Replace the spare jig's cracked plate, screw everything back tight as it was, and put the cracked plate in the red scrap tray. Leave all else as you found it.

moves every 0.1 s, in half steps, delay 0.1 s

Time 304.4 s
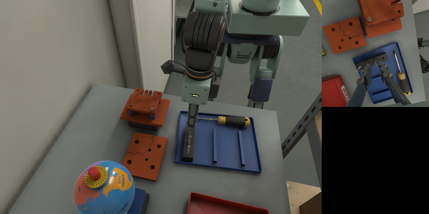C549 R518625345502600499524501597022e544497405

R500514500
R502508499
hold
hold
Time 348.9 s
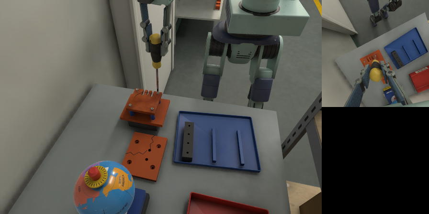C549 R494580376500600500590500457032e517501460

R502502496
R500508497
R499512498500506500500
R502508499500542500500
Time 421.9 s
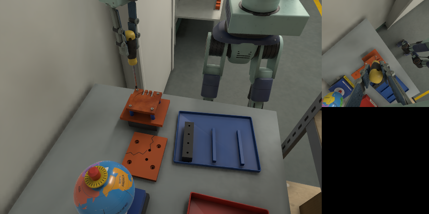C549 R474581379500600499541501591031e539484433

R499502496503390500500e481508518
R501500494500392500500
R502498496500392500500
R503500495500392500500
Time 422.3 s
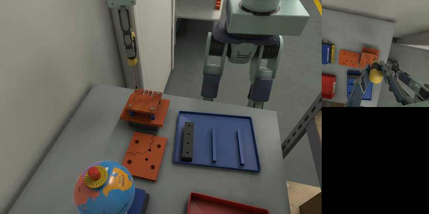C549 R475581378500600500460500592031e536485436

R503500495500390500500e482510519
R503500498503390500500
R504500499501390502500
R506500498500390500500e483510524
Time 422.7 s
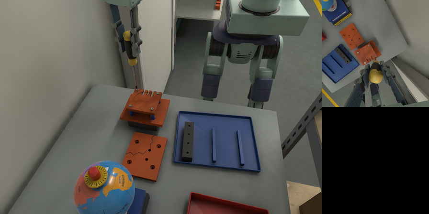C549 R476581378500600500405500531031e533487440

R506500501500390500500
R504500502503390500500
R506500501503390500500e480514523
R504500502500390500500
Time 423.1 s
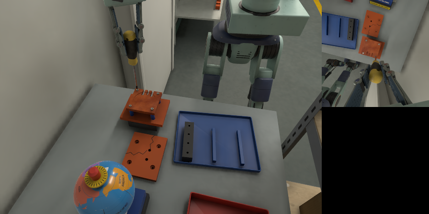C549 R477581378500600501413500450031e528490445

R502500506500392500500
R504500505500392500500
R502500503502390499500
R501500504503390500500e477522523
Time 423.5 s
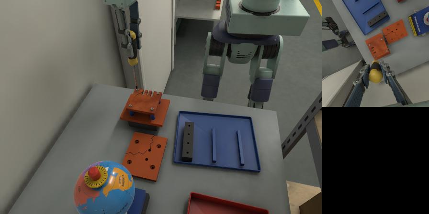C549 R477581378500600500478500402031e525493450

R499500506501390502500
R499500506500390500500
R499500506500388500500
R497500502500400500500e479526519
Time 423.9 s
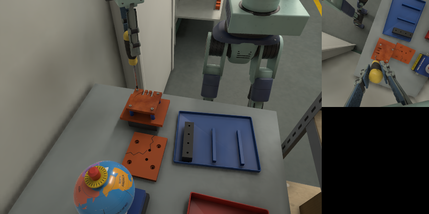C549 R477581380500600500559500419031e520497455

R498500501500436500500
R498500501
hold
hold
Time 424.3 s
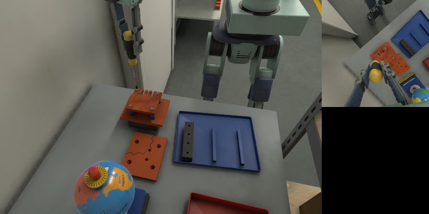C549 R477581380500600500579500438031e518500457

R500502500
R503506500
R503510500
R500510500500506500500
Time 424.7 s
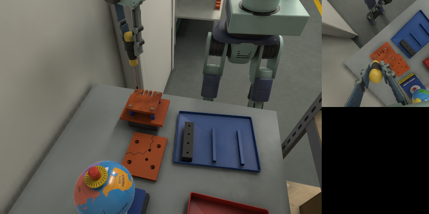C549 R477582380500600500579500438031e518500457

R502506499500542500500
R502504496500582500500
R502504496500602500500e516480482
R502504496499604498500
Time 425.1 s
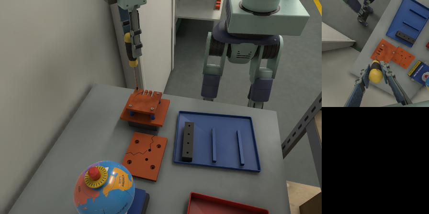C549 R477583379500600500539500408031e521497454

R500504497499606498500
R501504494499606498500
R501504494500606500500
R499504496500606500500e515488478
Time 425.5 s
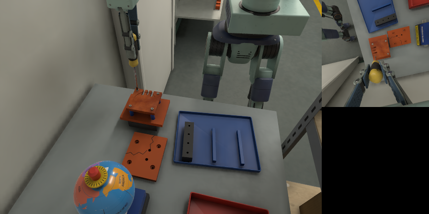C549 R477583379500600500460500408031e526492449

R498504497499604498500
R496504498499606498500
R496504498499606498500
R498504497502606499500
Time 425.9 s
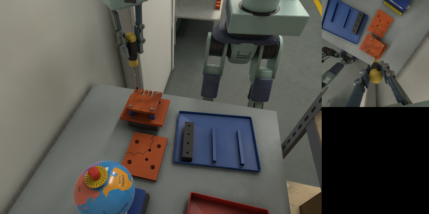C549 R477583378500600499407500464031e529489445

R496504498502606499500
R497504500499604498500e511492481
R497504502499602498500
R497504502499606498500
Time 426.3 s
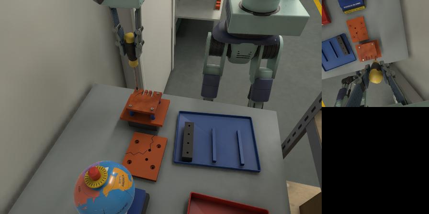C549 R476583378500600499409500541031e533487440

R498504501500606497500
R498504501502604499500e511496481
R500504503500604500500
R498504504499604498500
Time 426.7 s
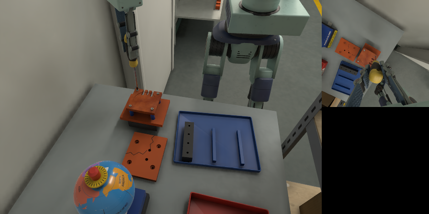C549 R475583379500600500466500594031e536485436

R500504503499604498500
R500504503499604498500
R502504503500604500500
R502504503500604500500e513496487
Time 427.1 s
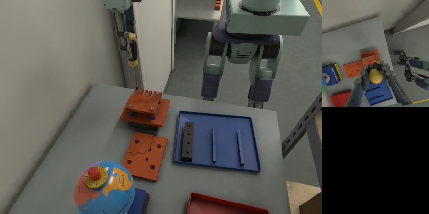C549 R475583380500600500543500590031e539484432

R504504502499604498500
R502504503499604498500
R504504502500606500500
R506504501500606500500
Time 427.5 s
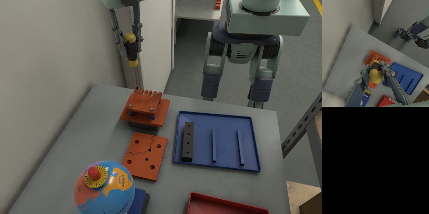C549 R475583380500600500594500533031e543483429

R506504501500606500500
R504504499500604500500e512498486
R504504499500604500500
R504504499499596498500
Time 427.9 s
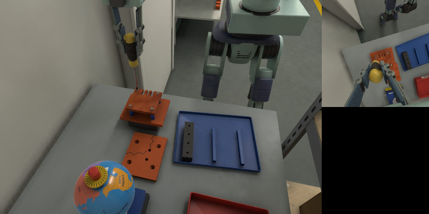C549 R476583380500600500590500456031e546482425

R502496499500554500500
R502490499500498500500
R498490501500446500500
R495494504500410500500
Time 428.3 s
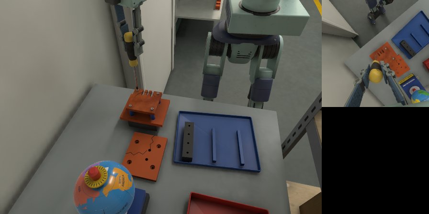C549 R477582380500600500587500451031e547482425

R496498501503394500500
R494500499503390500500e482504522
R496500498500390500500
R494500499500390500500
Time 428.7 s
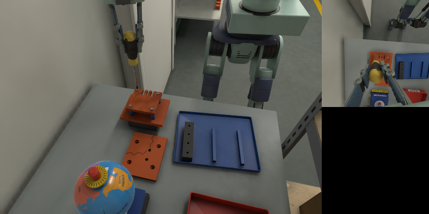C549 R476581380500600500595500531031e543483429

R496498498500390500500
R498500497500392500500
R498500497500392500500
R499498496501392502500e482508519
